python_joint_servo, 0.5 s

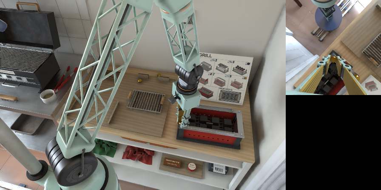R joints 31 29 134 0 17 -165, 491 -274 155, 0 0 -100, 72 70 0, 26. Torso joints 153. Base. Camera -176 -402 1054, 61 32 -72, 41 -91 -5
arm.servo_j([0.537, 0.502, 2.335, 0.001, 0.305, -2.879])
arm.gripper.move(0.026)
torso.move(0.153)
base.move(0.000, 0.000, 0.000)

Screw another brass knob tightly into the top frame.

arm.servo_j([0.535, 0.506, 2.339, -0.008, 0.295, -2.868])
arm.gripper.move(0.000)
